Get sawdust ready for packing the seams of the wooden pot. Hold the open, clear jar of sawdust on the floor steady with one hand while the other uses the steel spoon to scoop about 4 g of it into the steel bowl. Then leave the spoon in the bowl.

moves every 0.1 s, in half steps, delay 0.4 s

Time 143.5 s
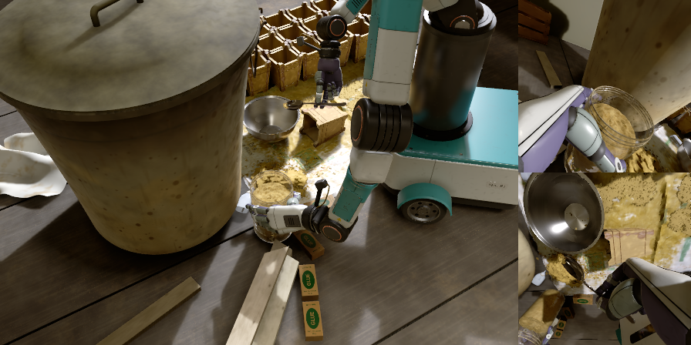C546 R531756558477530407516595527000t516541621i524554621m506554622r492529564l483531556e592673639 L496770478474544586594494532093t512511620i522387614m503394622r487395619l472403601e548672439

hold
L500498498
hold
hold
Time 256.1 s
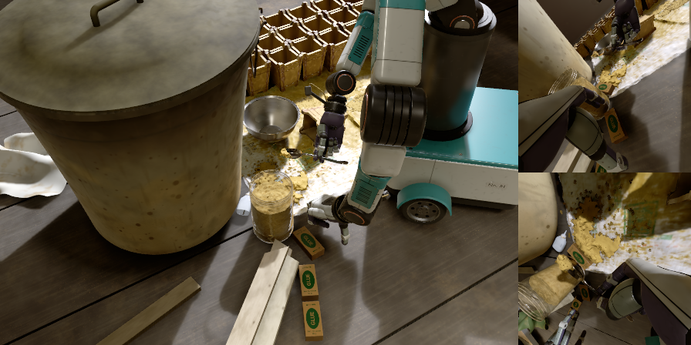C546 R528768515478508403489599511000t516541621i524554621m506555623r492529564l483531556e581688609 L531774459500600500561500421093t515510622i524397619m507395622r491469578l482468570e547648418

R477452433499502484500e482506449
R481458433496500478500e468504452
R483466433492500472500
R481474433490500469500
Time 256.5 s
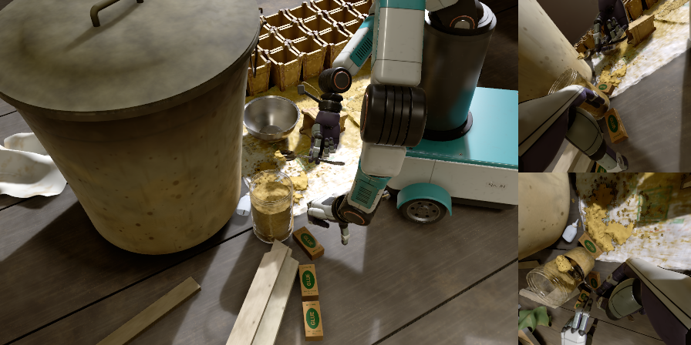C546 R525759505479511403494599513000t516541621i524554621m506555623r492529564l483531556e587690598 L531774459500600500561500421093t515510622i524397619m507395622r491469578l482468570e547648418

R482476437490500467500e447498454
R482478445488502467500e436496470
R484486465488504467500e441494488
R485492485488506469500e452494499
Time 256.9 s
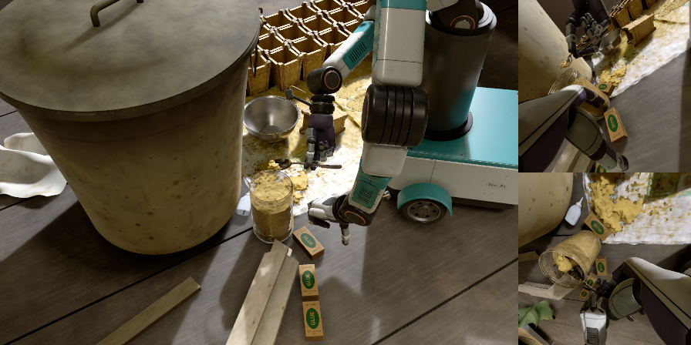C546 R520748488480512403511599510000t516541621i524554621m506555623r492529564l483531556e582691587 L531774459500600500561500421093t515510622i524397619m507395622r491469578l482468570e548648418

R484494497486508469500e460496507
R484494503486510469500e467496508
R484494503486510469500e469494508
R484496503486510469500e470492504
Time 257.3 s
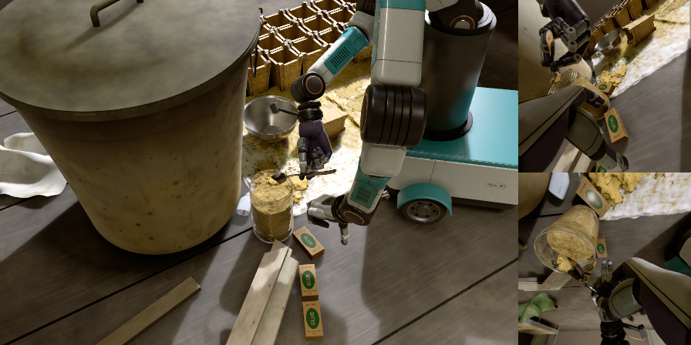C546 R516744477481508402537593501000t516541621i524554621m506555623r492529564l483531556e569690579 L531774459500600500561500421093t515510622i524397619m507395622r491469578l482468570e547648418

R484496503486510469500e472494502
R484494503486510471500e476494500
R486494503486510471500e478494498
R484494503486510469500e478492496
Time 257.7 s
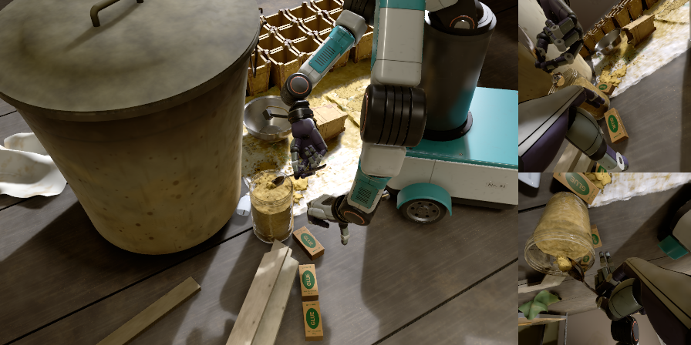C546 R512743477475503403557581488000t516541621i524554621m506555623r492529564l483531556e561689581 L531774459500600500561500421093t515510622i524397619m507395622r491469578l482468570e547648418

R484496503486508469500e477494494
R484494503486508469500e477494492
R484494503486510469500e479492491
R484494503486510471500e481490489
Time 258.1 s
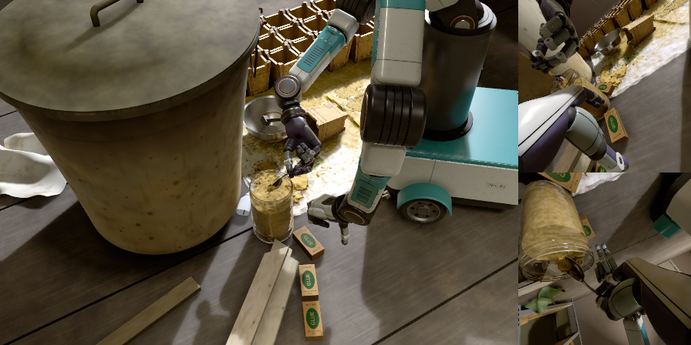C546 R508742478467500405573564475000t516541621i524554621m506555623r492529564l483531556e556687581 L531774459500600500561500421093t515510622i524397619m507395622r491469578l482468570e547648418

R486496503486510473500e483492489
R488494501488508475500e485494491
R492496503493506482500e490496495
R496496502495502490500e492496501
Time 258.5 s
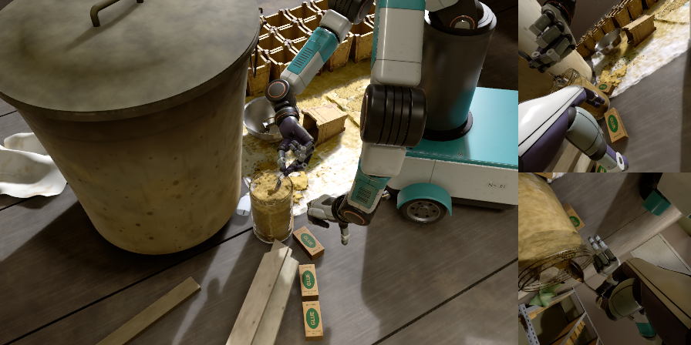C546 R504741478460498408583541463000t515541621i524553621m506555623r492529564l483531556e551686579 L531774459500600500561500421093t515510622i524397619m507395622r491469578l482468570e547648418

R502492502500498502500
R508488501503492512500
R514480505505488520500
R518474505508484527500
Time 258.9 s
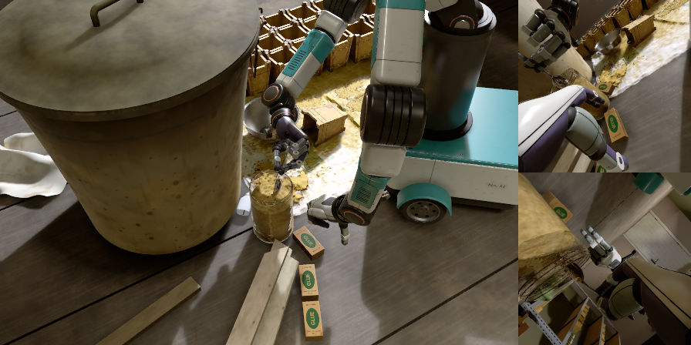C546 R502740479455498411587523456000t515541621i524553621m506555623r492529564l483531556e548684577 L531774459500600500561500421093t515510622i524397619m507395622r491469578l482468570e547648418

R520472505510482529500
R520474505510482529500
R521482517512482529500
R524490530514482529500
